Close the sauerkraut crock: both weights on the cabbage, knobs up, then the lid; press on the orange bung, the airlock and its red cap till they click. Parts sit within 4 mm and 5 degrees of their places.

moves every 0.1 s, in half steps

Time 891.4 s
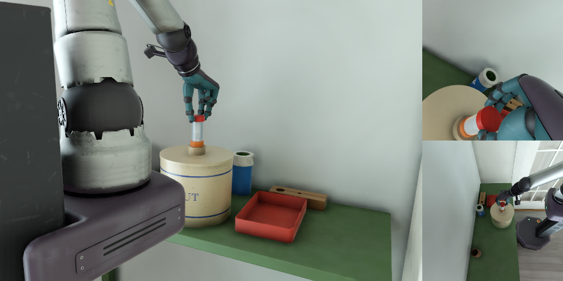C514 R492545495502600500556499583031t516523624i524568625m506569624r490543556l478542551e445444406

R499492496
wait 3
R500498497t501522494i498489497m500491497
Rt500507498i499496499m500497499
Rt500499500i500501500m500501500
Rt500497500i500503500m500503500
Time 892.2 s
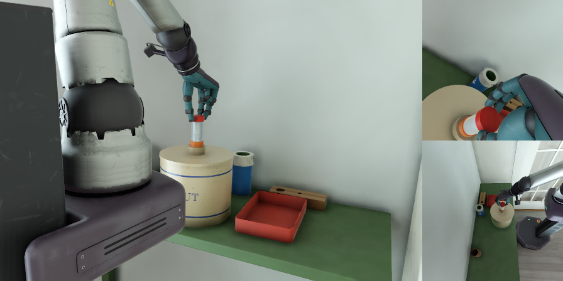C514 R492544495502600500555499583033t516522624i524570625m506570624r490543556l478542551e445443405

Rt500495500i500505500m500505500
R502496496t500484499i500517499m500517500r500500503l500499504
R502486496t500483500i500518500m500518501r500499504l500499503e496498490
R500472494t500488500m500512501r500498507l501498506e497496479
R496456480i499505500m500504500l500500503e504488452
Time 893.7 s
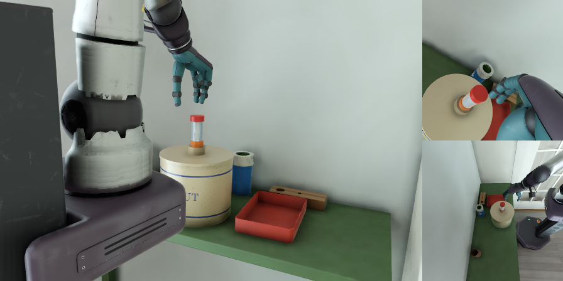C514 R487531479500600499555501583071t515504624i523590625m506589625r490540566l479539560e477440375

R481474426e532522409
R487484448e495510439
hold
hold
hold
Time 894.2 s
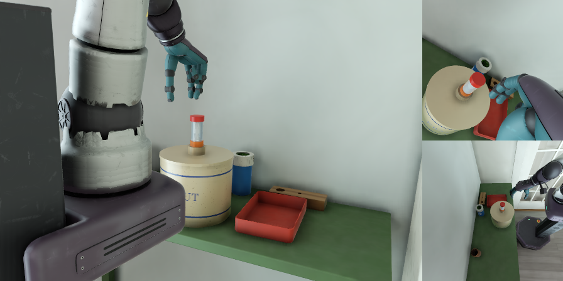C514 R484528469500600500555500583071t515504624i523590625m506589625r490540566l479539560e480443363

R499502498500500500500
hold
hold
hold
R502502499
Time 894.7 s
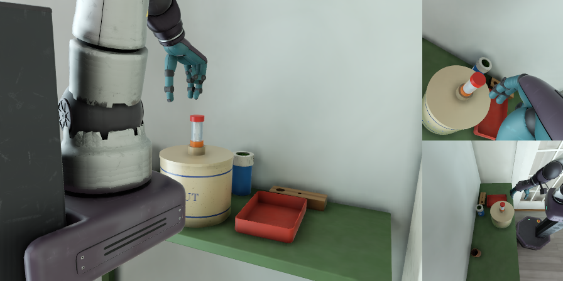C514 R484528469500600500555500583071t515504624i523590625m506589625r490540566l479539560e480443363

hold
hold
hold
hold
hold
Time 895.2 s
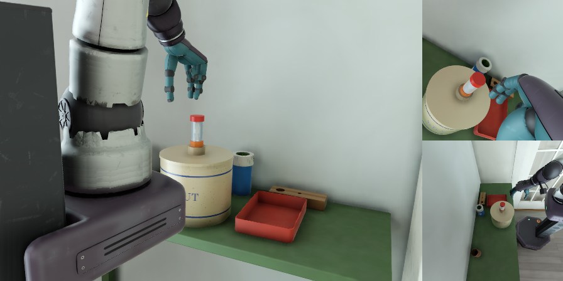C514 R484528469500600500555500583071t515504624i523590625m506589625r490540566l479539560e480443363

done
